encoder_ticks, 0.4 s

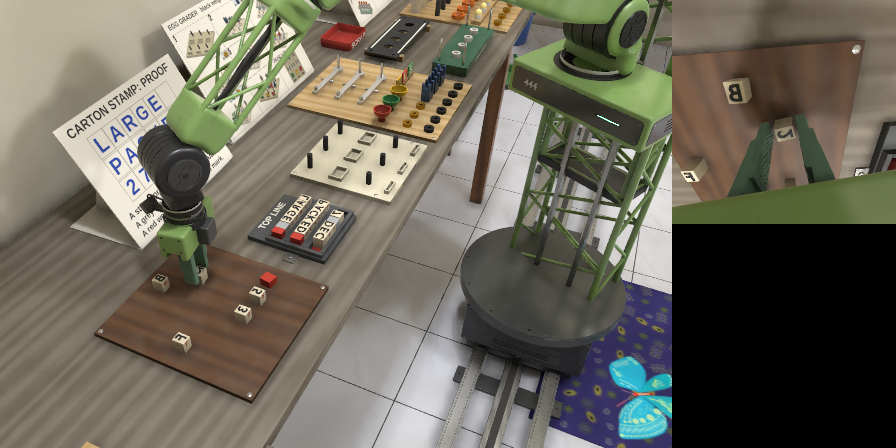R joints 4 62 72 0 46 48, 1052 -70 841, 0 0 -100, -79 -62 0, 30. Torso joints 708. Base. Camera 1325 699 1611, -46 -61 -64, -80 60 0
2094,2755,2866,2052,2573,2590,30,708,0,0,2048

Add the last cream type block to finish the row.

2095,2757,2865,2052,2571,2590,11,708,0,0,2048
